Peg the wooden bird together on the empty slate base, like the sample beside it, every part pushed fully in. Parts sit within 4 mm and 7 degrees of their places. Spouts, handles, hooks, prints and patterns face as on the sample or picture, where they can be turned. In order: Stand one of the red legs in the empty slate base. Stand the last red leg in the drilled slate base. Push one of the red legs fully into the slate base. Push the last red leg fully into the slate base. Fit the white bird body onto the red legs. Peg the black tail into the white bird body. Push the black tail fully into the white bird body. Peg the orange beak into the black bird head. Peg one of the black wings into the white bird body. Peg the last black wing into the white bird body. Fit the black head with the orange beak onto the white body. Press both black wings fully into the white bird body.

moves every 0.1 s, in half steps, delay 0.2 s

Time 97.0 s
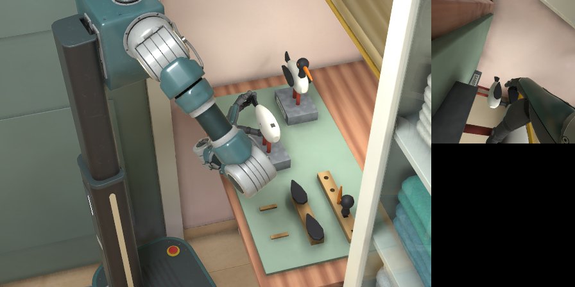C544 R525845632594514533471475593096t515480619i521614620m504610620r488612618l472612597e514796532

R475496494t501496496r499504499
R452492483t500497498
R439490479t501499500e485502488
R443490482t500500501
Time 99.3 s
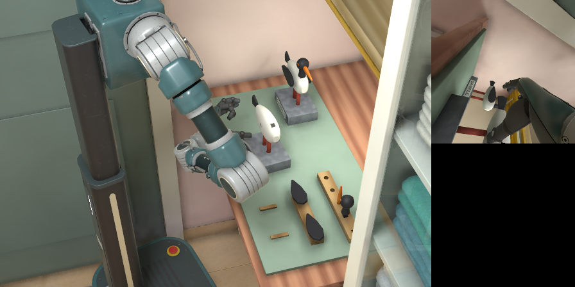C544 R512843628593513533471475592096t515488623i524606624m506606625r490541571l478539566e510798529

Rr500500499
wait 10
R499496496499500503500t500502501i500498501m500499500
R507480478498504511500t500511501i500491501m500494500
R517462458496508525500t500517501i500486501m500488500
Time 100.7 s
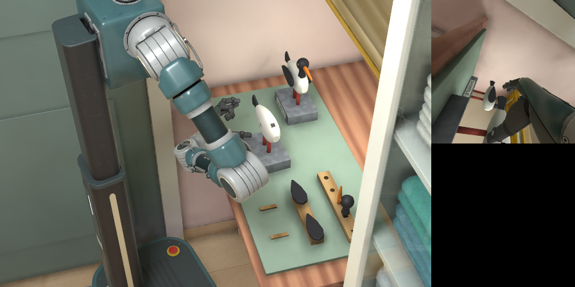C544 R512843628593513533471475592096t515488623i524606624m506606625r490540566l478539560e510798529

R529446439496512536500i500488500m500488500
R536438430496514542500t500511500i500489500m500488500
R543438425495514544500t500512500i500488500m500488500
R547444424493514547500t500513500i500488500m500488500
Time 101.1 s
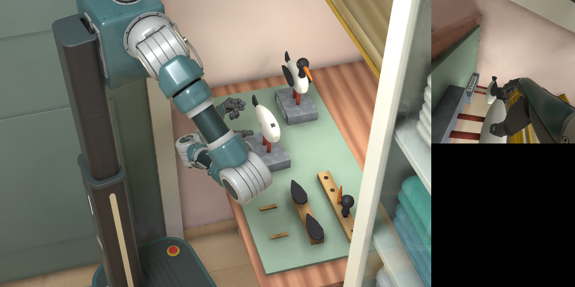C544 R515837621592528528480473594075t515504624i524592625m506595625r490540566l479539560e512790520

R555452423493516547500t500511500i500489500m500488500
R562460425493516547500t500509500i500488500m500488500
R569472426493516547500t500509500i500487500m500488500
R574484429492516550500t500509500i500494500m500489500
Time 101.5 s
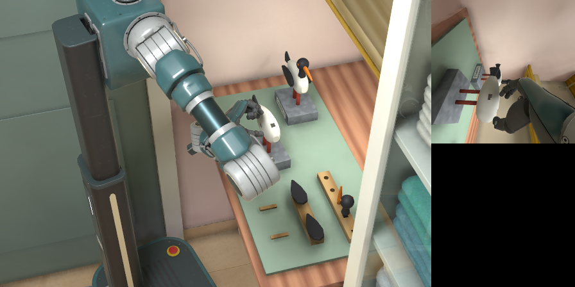C544 R525827604580558517498474596046t515518624i524577626m506580625r490540566l479539560e514766504

R578498432493516547500t500503500i500495500m500495500
R582506437495516544500t500503500m500496500
R575514448494512538500t501505499i499495499m500497499r500500499l500500499
R564516460496510531500t500501500i500499500m500498500
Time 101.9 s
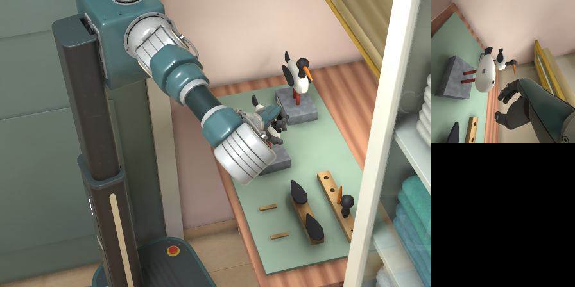C544 R539824589558582506517481597024t515527624i524566626m506566625r490540566l479539560e509742495

R556518467497508527500t500501500i500501500
R551520471497508522500t500499500l501500500
R549520476497508520500
R545522478497508520500r500500501
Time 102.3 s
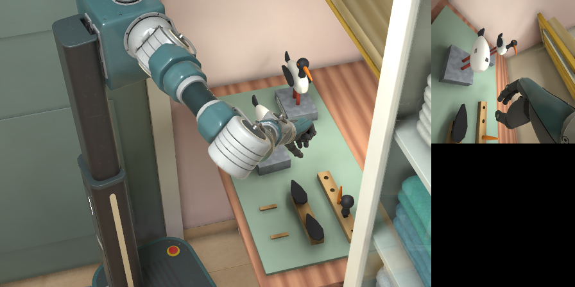C544 R552828579537593500528489595019t515530624i524563625m506564625r490540566l478539559e507737493

R545522478498506518500
R546524475498506518500
R550524474497506520500
R551524476497508522500
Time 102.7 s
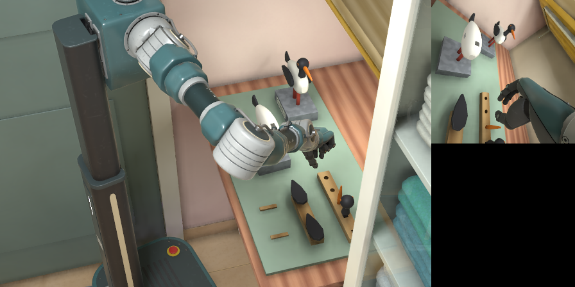C544 R562832574524597497534495594020t515529624i524564625m506564625r490540566l479539559e509740495

R549524476497506520500
R543524478498506518500
R531516485498504513500
R518508491499502509500
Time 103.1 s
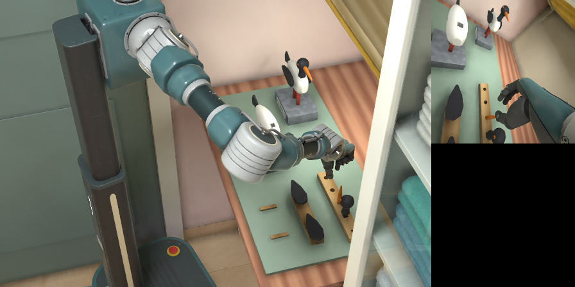C544 R573838568509599494538502592020t515529624i524564625m506564625r490540566l479539559e513745498

R508502497
R502502499499502503500
hold
hold
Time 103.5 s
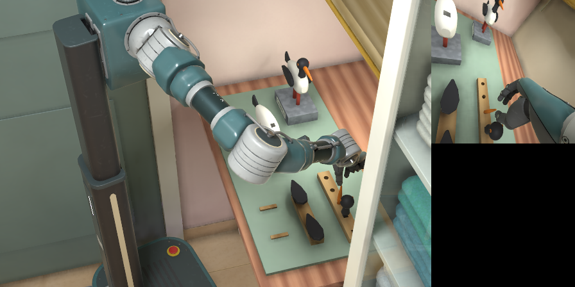C544 R578840565502600493540505592020t515529624i524564625m506564625r490540566l479539559e516749500

hold
R496508499499500498500
R494520496501502497500
R494538496
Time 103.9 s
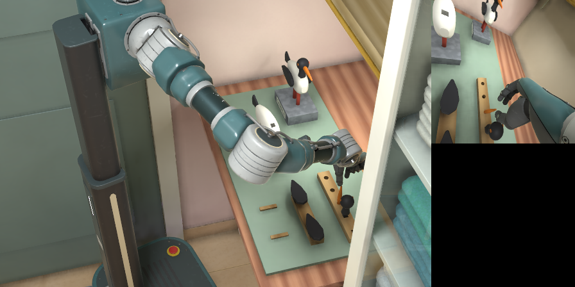C544 R578841565501600493541506591020t515529624i524564625m506564625r490540566l479539559e516749501

R497552497e508522512
R497560499e512528517
R499558498
R499546498
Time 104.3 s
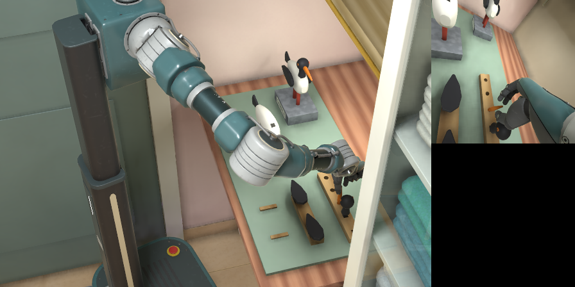C544 R577849564502600494541505591020t515529624i524564625m506564625r490540566l479539559e517752502

R497532499
R496514501
hold
R496498501
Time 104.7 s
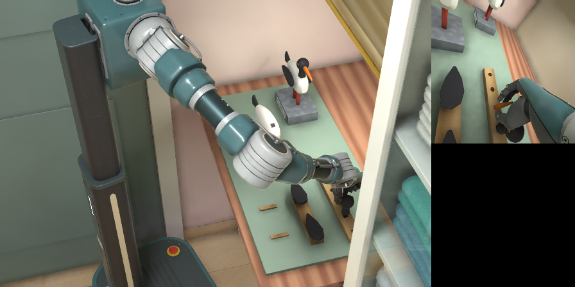C544 R578858564502600494541505591020t515529624i524564625m506564625r490540566l479539559e519757505

Rt500502500i500497500m500497500
Rt500504500i500495500m500495500
Ri500495500m500495500
Rt500503500i500494500m500495500
Rt500503500i500494500m500495500
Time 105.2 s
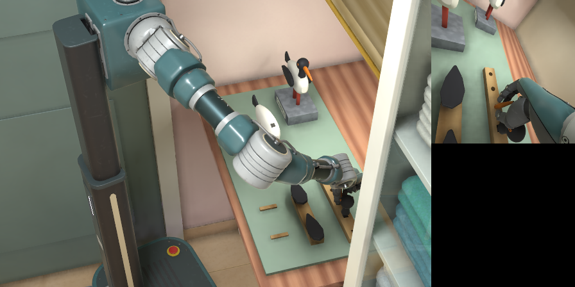C544 R578858564502600494541505591014t515532624i524561626m506560625r490540566l479539559e519758505

Rt500503501i500494500m500495500
Rt500501501i500494500m500495500
Rt500502499i499497499m500498499
R498500501t501509497i498496498m500497498r500500498l500500499
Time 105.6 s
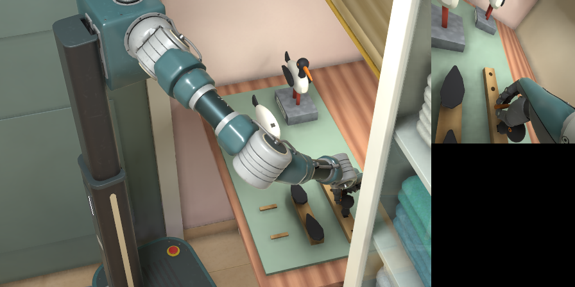C544 R578858564502600494541505591006t515534625i524555626m506555626r490540566l479539559e519758505

Rt501516495i498495497m499495497r500500497l500500497
Rt502517494i498493497m499494497
Ri498491496m499492496r500500497l501500497
R496500501i498490496r500500497
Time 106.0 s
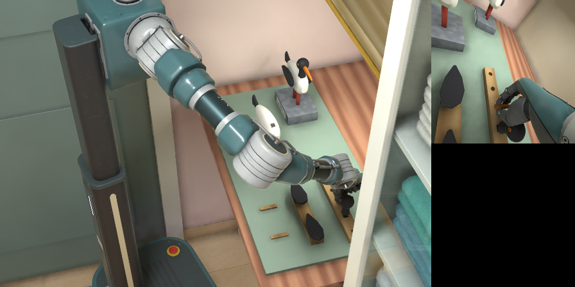C544 R578858563502600494541505591003t515536624i524554626m506554625r490540564l479539557e519758505

Rt501514495r500500497l500500498
R496500501r500500497l500500498
hold
R496502501r499501497l500501498
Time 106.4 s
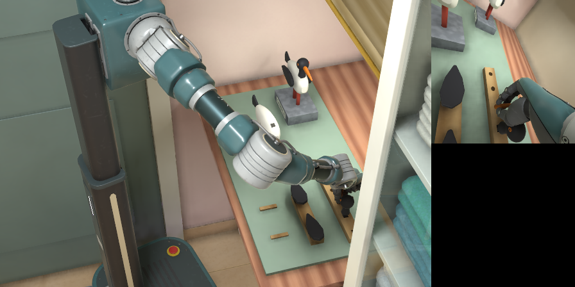C544 R578858563502600494541505591002t515537624i524554626m505554625r491540561l479539555e519758505

hold
hold
Rr500501499l500501499
R496504501
hold
Rm500493497r500501499l500501499
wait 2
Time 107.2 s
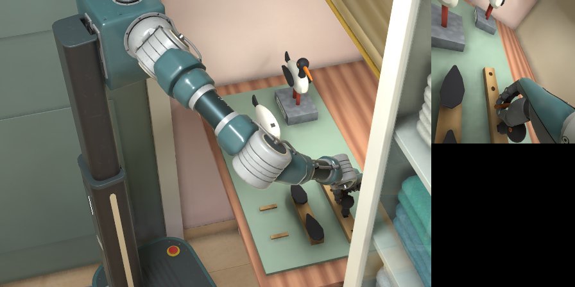C544 R578859564502600494541505591002t515537624i524554625m505554625r490542557l478541551e519758505

R494474502496498499500
R488450502490496501500
R477450506474488505500
R463472509459482510500
R461490510451478511500
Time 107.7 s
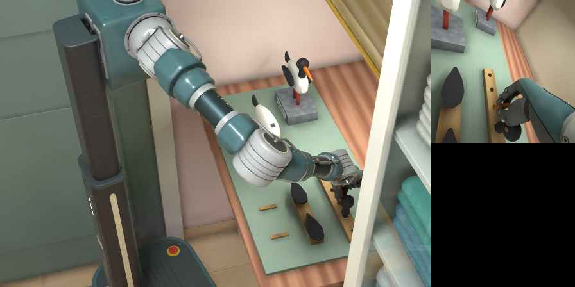C544 R577854563502600491540508591002t515536624i524554625m506554625r490542556l478542551e518755504

R462498507448478510500
R462502507448476510500
R469502507448476510500
R478502510449476512500
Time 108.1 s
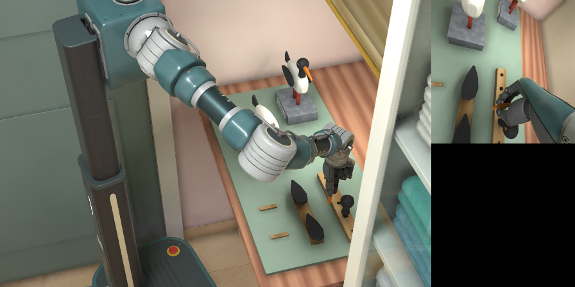C544 R570851564498592461526538589002t515536624i524554625m506554625r490542556l478542551e522755507

R485504512449478512500
R492504513449478512500e544532576
R498506513448476510500e543532584
R505504515448476510500e541530591
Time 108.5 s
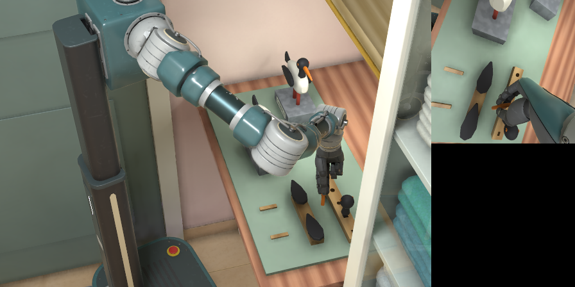C544 R566851564501573431509568572002t515536624i524554625m506554625r490542556l478542551e530761518

R510506516448476510500
R514506516451476511500
R517506517451476511500
R521506518450476509500
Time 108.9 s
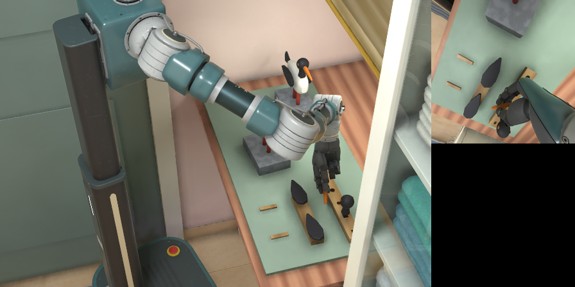C544 R568851566509544411493590544002t515536624i524554625m506554625r490542556l478542551e538767536

R523506517450478509500
R520504514458482508500
R517502511469486507500
R510500505480490503500
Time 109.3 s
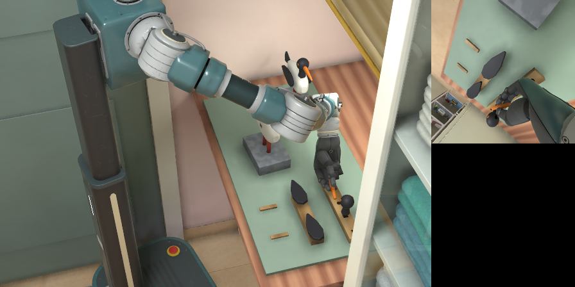C544 R573851569522513403481598509002t515536624i524554625m506554625r490542556l478542551e541774556

R505500502488492502500
R501500502
R499500503498498501500
hold
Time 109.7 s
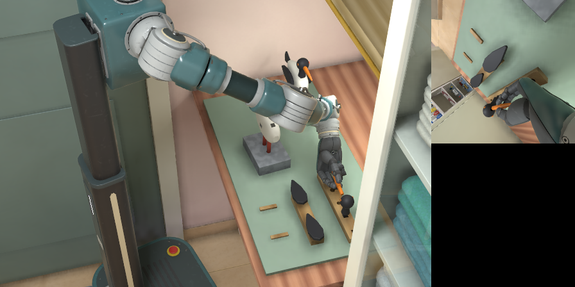C544 R576851571529497404478597490002t515536624i524554625m506554625r490542556l478542551e540777566

hold
Rt500514495r500501500
hold
hold
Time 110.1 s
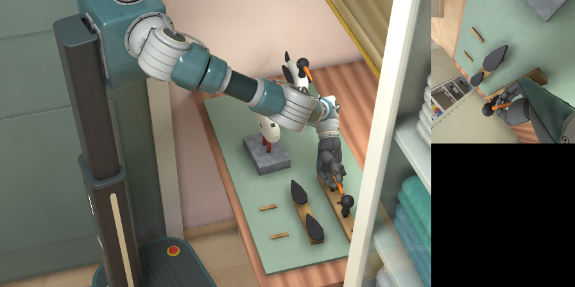C544 R576851571530496405478597489002t515536624i524554625m506554625r490542556l478542551e540778567

R495498498497498499500
R494498494497496499500
R494498489498494501500
R497498491500496500500
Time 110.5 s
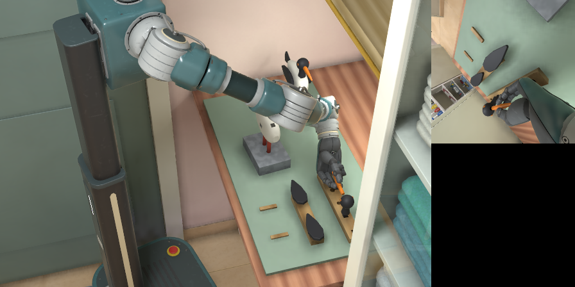C544 R576851571531495405478597488002t515537624i524554625m506554625r490543556l478542551e540778567

R497498492
R500500494
R502498489504500501500
R503494486510500503500
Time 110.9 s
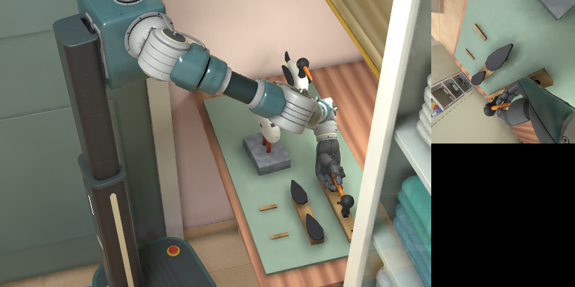C544 R576851569533495406478597488002t515537624i524554625m506554625r490543556l478542551e540777565

R503488484516500503500
R502486487518500502500
R502486487518500502500
R502490487514500503500
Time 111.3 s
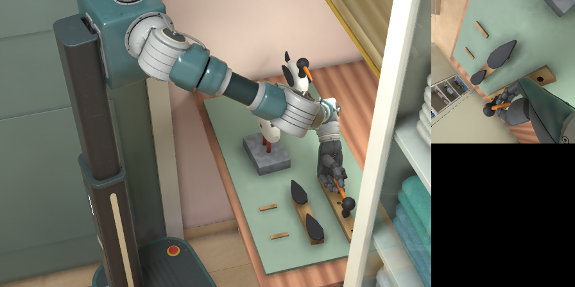C544 R577850566533503406477597495002t515537624i524554625m506554625r490543556l478542551e541775560

R501494485509500501500
R502498482
R503500484500500500500
hold
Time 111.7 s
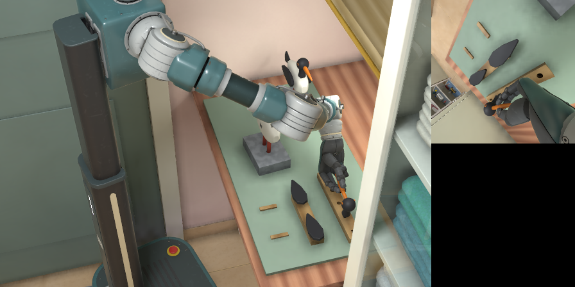C544 R577849565534512407475597504002t514536624i524553625m506554625r490543556l478542551e541772553

hold
hold
R499500490t502520493i497489496m500490495
R498502484t502521492i497488496
R501502478i497488495
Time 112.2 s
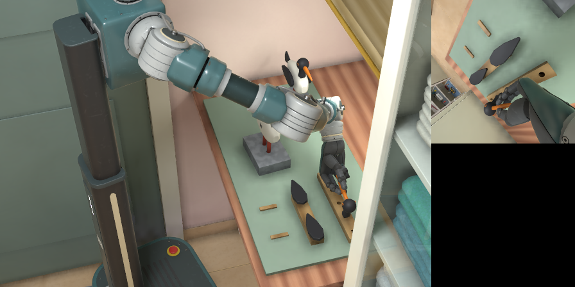C544 R578849563534513407475597504002t514536624i524553625m506554625r490543556l478542551e541771551

R503502478
R502502476
R502502476
R502502476
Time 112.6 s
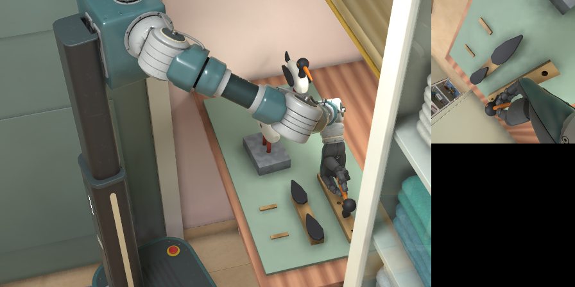C544 R578849561534513407475597504002t514536624i524552625m507554625r490543556l478542551e541771550

R503502478
Rt503522491
hold
hold
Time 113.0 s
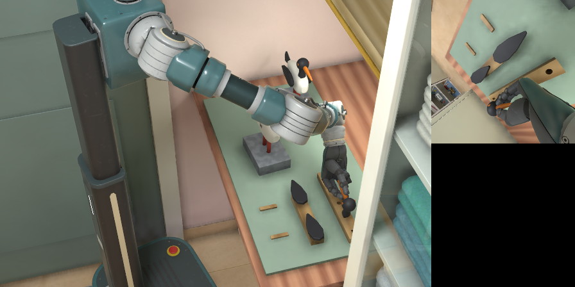C544 R579850559534513407475597504002t514536624i524552625m507554625r490543556l478542551e541771549

R499500492
R498500494t502517494i498491496m499492496
R497500497t501506499i499497499m500497499
Rt500499500i500501500m500501500
Rt500499500i500501500
Rt500499500i500502500m500502500
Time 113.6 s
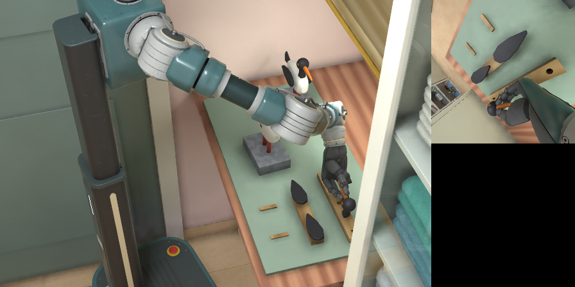C544 R579850559534513407475597504002t514536624i524553625m506554625r490543556l478542551e541771549

Rt500498500i500503500m500503500
Rt500495500i500508500m500508500r500499501l500499501
Rt501494500i499510500m500510500r500498504l501497503
Rt501497500i499507500m500506500r500499503l501497504
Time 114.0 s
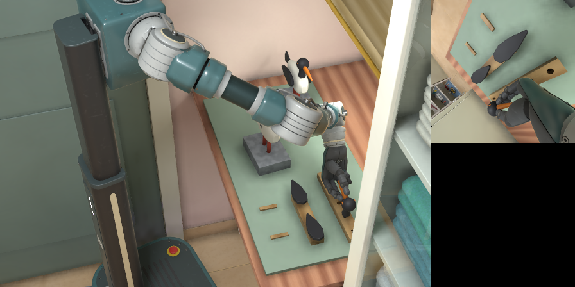C544 R579850558533512407475597504007t514533624i524555625m506556625r490543556l478542551e541771549

Rt501500500i500503500r500499506l501499505
Rr500499505l500500503
Rt500501500r500499505l500499503
Rr500500502l500500502
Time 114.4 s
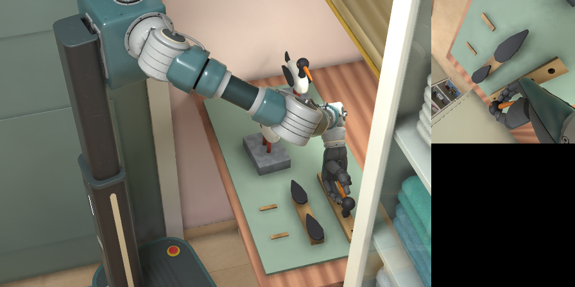C544 R579850558533512406475597504021t515529624i523564625m506565625r490541561l479539555e541771549

Rr500500502
Rl500500502
hold
R493496511e504496511
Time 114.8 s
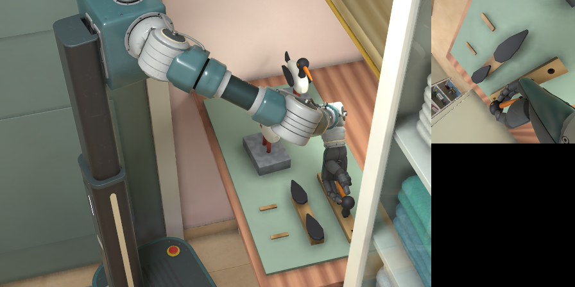C544 R579850558533512407475597504020t515530624i524564625m506565625r490540566l478539559e541771549

R487494530
R479492554
R471490574m500499500
R471490574
R477492559
